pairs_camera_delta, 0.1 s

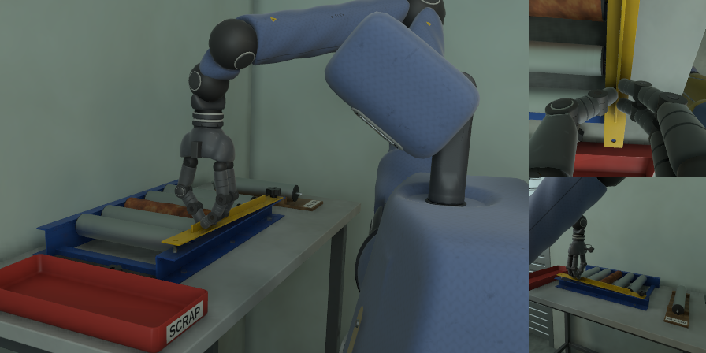R -117 78 1146, -4 98 18, 91 11 -39, 0, tips 0 -11 176, 15 9 177, -15 9 177. Base. Camera 416, 3 -98 -21

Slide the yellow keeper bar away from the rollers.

position x=+0 y=-2 z=-1 rotation rx=-0.4 ry=+0.0 rz=+0.0 grip=+1 thumb thumb_x=+0 thumb_y=+23 thumb_z=-12 index index_x=+0 index_y=-17 index_z=-8 middle middle_x=+0 middle_y=-18 middle_z=-9 | base forward=+0 left=+0 turn_left=+0.0
